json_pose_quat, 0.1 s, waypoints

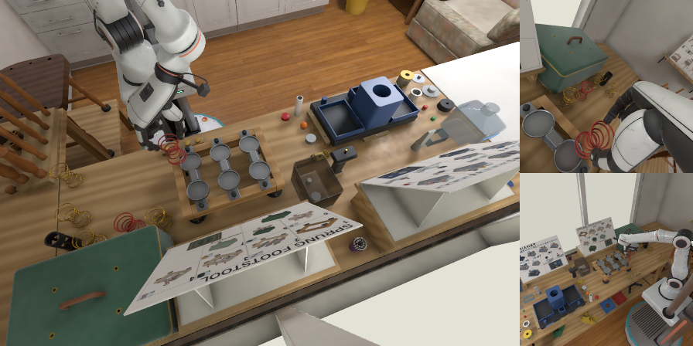R 537 49 227, 0 -4 -100, 23 -97 4, 36, tips 22 27 176, 22 103 178, 9 64 89, -14 61 79, -31 59 72. Base. Camera 1019 174 798, -44 14 -89, 35 94 -2
{"arm": {"position": [0.537, 0.049, 0.227], "rotation": [0.019, 0.993, 0.114, -0.003], "gripper": 0.036, "thumb": [0.022, 0.027, 0.176], "index": [0.022, 0.103, 0.178], "middle": [0.009, 0.064, 0.089], "ring": [-0.014, 0.061, 0.079], "little": [-0.031, 0.059, 0.072]}, "base": [0.000, 0.000, 0.000]}

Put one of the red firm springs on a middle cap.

{"arm": {"position": [0.550, 0.127, 0.234], "rotation": [0.006, 0.993, 0.118, -0.002], "gripper": 0.021, "thumb": [0.022, 0.035, 0.175], "index": [0.023, 0.094, 0.176], "little": [-0.030, 0.059, 0.073]}}
